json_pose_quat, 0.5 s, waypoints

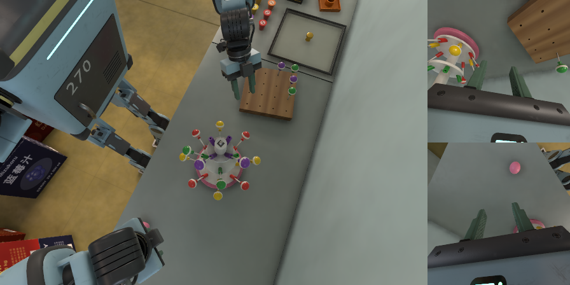R 409 -343 1008, -1 0 -100, -82 57 0, 50. L 474 161 962, 35 -33 -88, 68 74 -1, 44. Base. Camera 532 -232 1609, -13 29 -95, 93 37 -1
{"right": {"position": [0.409, -0.343, 1.008], "rotation": [0.004, 0.465, -0.885, 0.000], "gripper": 0.050}, "left": {"position": [0.474, 0.161, 0.962], "rotation": [0.231, 0.350, 0.903, -0.095], "gripper": 0.044}, "base": [0.000, 0.000, 0.000]}

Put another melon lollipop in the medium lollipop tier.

{"right": {"position": [0.409, -0.344, 1.008]}, "left": {"position": [0.603, 0.262, 0.927], "rotation": [0.188, 0.448, 0.869, -0.101], "gripper": 0.041}}
